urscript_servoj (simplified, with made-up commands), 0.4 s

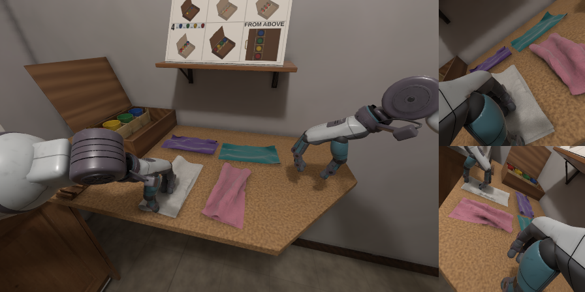R joints 110 60 -65 113 96 -69 -11, 681 -183 1008, 0 0 -100, 46 89 0, 40, tips 21 28 153, 30 88 155, 6 88 154. L joints 106 73 -74 140 53 -76 64, 583 248 921, 1 1 -100, -100 8 -1, 50, tips 21 -20 154, 30 -91 155, 6 -90 155. Torso joints 354. Base. Head 10 32. Camera 247 15 1326, 84 14 -52, 17 -99 0
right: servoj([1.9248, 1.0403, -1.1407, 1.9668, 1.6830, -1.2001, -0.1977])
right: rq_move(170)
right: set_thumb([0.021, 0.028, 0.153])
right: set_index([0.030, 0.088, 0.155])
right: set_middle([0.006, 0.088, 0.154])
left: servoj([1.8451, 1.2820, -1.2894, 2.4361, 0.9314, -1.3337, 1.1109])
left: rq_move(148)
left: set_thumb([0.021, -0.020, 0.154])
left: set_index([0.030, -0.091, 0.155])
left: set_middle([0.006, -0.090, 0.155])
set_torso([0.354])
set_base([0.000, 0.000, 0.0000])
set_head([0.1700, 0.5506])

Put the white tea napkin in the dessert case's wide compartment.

right: servoj([1.9249, 1.0390, -1.1410, 1.9652, 1.6829, -1.2004, -0.1980])
right: set_index([0.030, 0.088, 0.154])
left: servoj([1.8420, 1.2735, -1.2904, 2.4215, 0.9282, -1.3307, 1.1040])
left: rq_move(180)
left: set_thumb([0.021, -0.027, 0.153])
left: set_index([0.030, -0.083, 0.155])
left: set_middle([0.006, -0.082, 0.154])
set_base([0.000, 0.000, -0.0001])
set_head([0.1676, 0.5502])
